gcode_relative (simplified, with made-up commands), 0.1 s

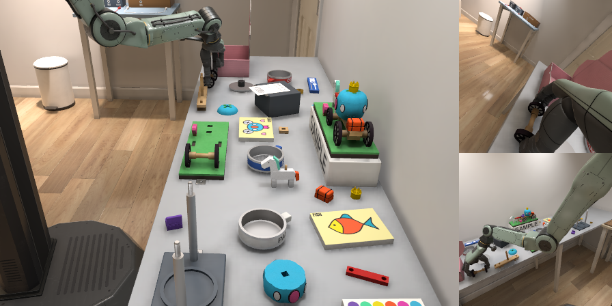R 577 324 36, 1 0 -100, 28 96 1, 78, tips 20 6 149, 31 104 150, 8 102 150, -14 49 79. Base. Camera 382 -1191 558, 15 86 -49, 98 -17 0

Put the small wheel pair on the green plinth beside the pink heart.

G91 G1 X0.0 Y0.0 Z0.0 A0.0 B0.0 C0.0 S61.7
M100 (index) -1.0 -0.5 0.0
